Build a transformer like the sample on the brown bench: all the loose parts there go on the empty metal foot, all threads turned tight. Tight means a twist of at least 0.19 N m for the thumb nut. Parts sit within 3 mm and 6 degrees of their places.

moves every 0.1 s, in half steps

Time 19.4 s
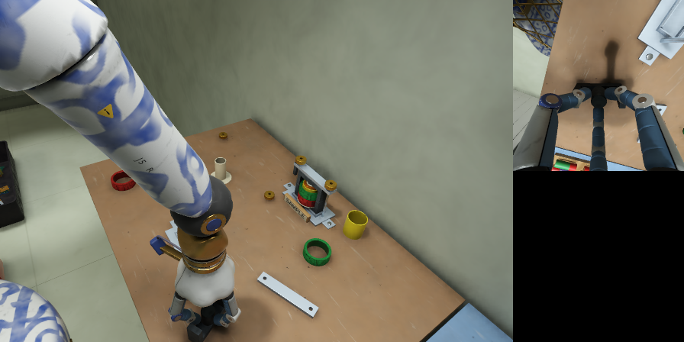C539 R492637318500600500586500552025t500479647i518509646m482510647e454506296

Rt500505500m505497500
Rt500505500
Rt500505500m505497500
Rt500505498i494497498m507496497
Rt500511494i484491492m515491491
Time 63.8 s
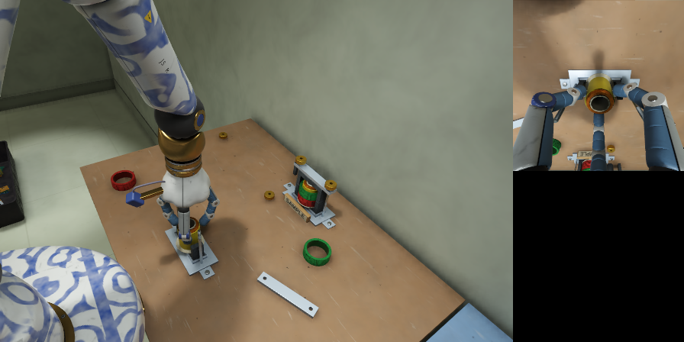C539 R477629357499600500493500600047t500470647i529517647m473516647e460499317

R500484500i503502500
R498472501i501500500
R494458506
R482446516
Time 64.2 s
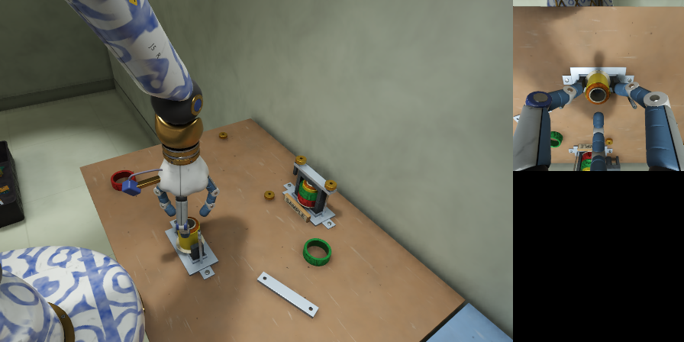C539 R476622358499600500493500600055t500465647i531518647m470518647e456497313

R472442526
R465452530500500500500
R467468529
R476480522
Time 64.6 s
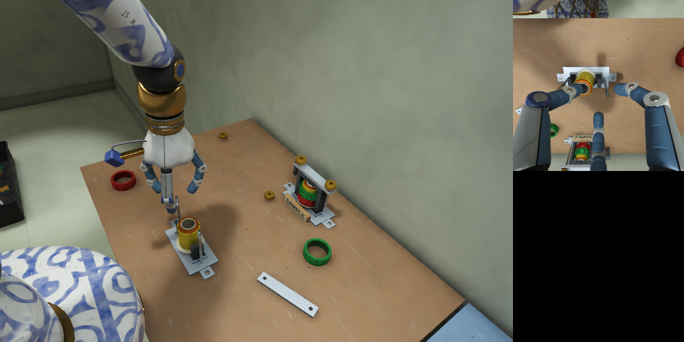C539 R469613364499600500493500600055t500465647i531517647m469518647e450494310

R484488516
R494494508500500500500
R499498503
hold
hold
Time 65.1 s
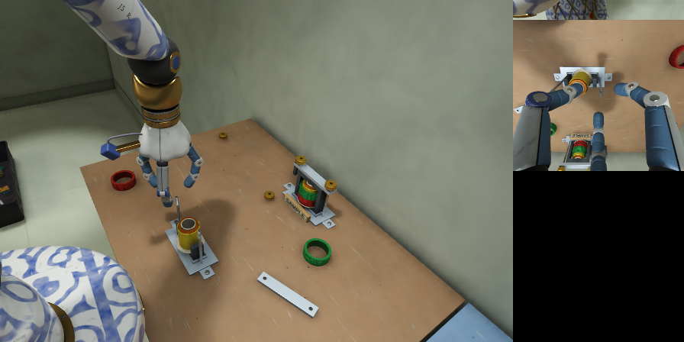C539 R468612366499600500493500600055t500465647i531517647m469518647e449494310

B500502500
B500508500
B499517500
B499525500
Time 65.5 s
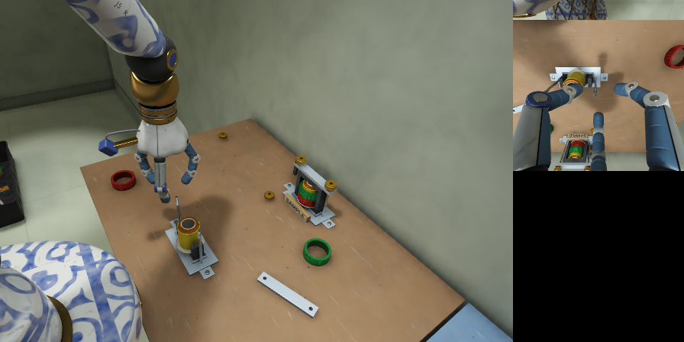C539 R465612370499600500493500600054t500465647i531517647m469518647e447494312

B498532500
B498538500
B498543500
B498546500
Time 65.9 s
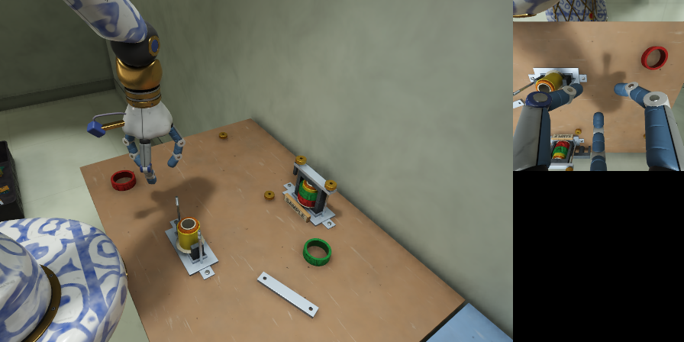C539 R455612383499600500493500600054t500465647i531517647m469518647e438494325

B498546500
B498545500
B498542500
B499537500
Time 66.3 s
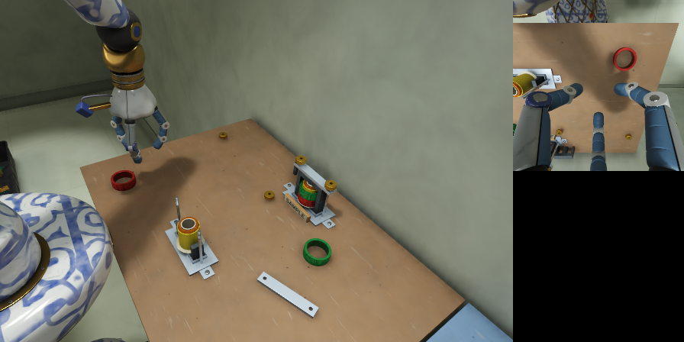C539 R444612398499600500493500600054t500465647i531517647m469518647e427494340

B499531500
B499523500
B499515500
hold
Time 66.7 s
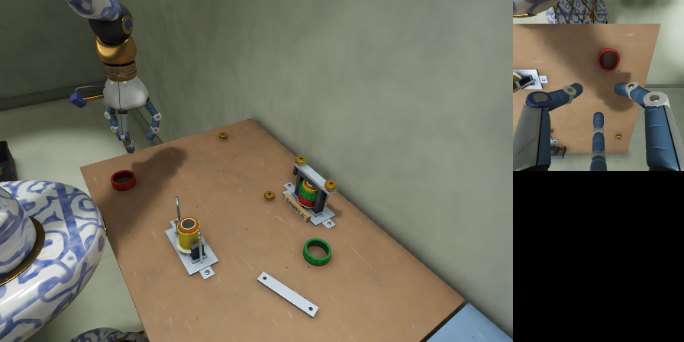C539 R439612405499600500493500600054t500465647i531517647m469518647e420494349

hold
hold
hold
hold
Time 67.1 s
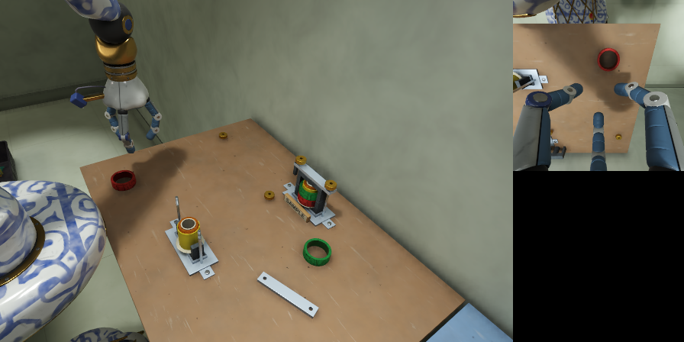C539 R439612405499600500493500600054t500465647i531517647m469518647e420494349

hold
hold
R494490500t500495500i504503500m495503500
R487488498t500489500i509506500m491505500
R473508496t500489500i510506500m490505500
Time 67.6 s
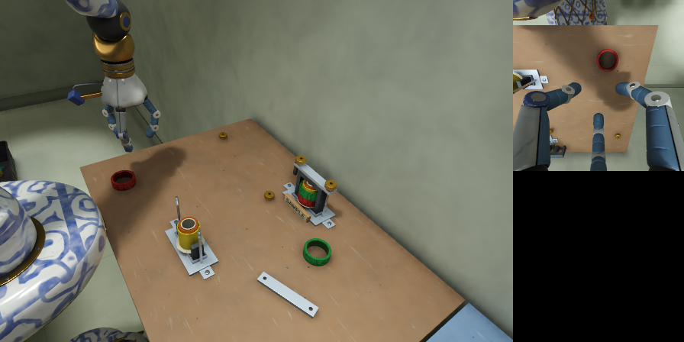C539 R438610405499600500493500600063t500460647i534520647m466520647e419494348

R461536496
R455558495500500500500
R456566495m499501500
R469566495
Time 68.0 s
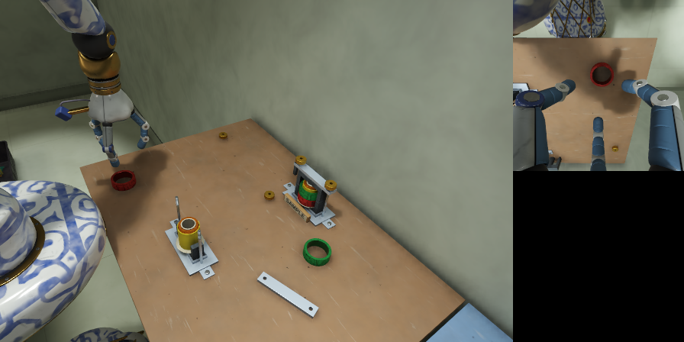C539 R429621404500600500493500600078t500453647i541524647m459523647e420496354

R482560497
R493548498502500499500
R497536499
R499524498
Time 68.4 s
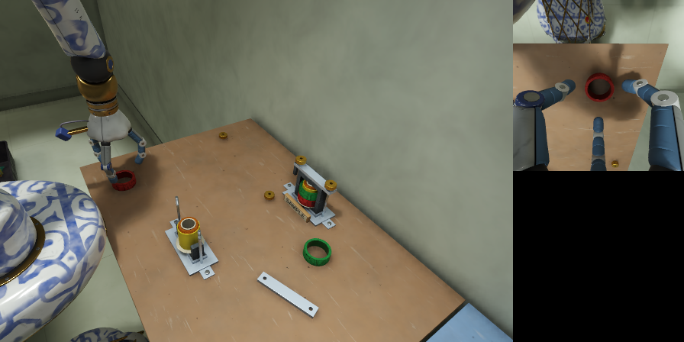C539 R427632404500600500492500600078t500453647i541524647m459523647e423500362

R500516500
R500510500
R500506500
hold
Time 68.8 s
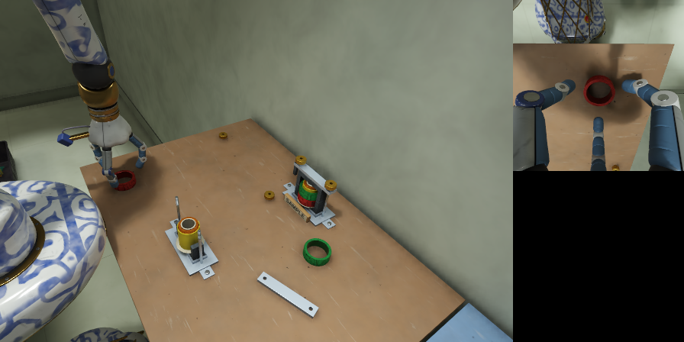C539 R426635404500600500492500600078t500453647i541524647m459523647e424501364

hold
hold
R497502499
R495504497
R495510497497500499500
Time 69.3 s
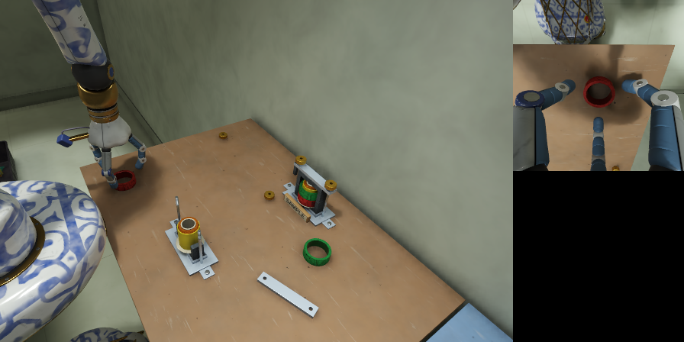C539 R426635404500600500493500600078t500453647i541524647m459523647e423501365

R497514499
R498520501
R500522500
R499520498
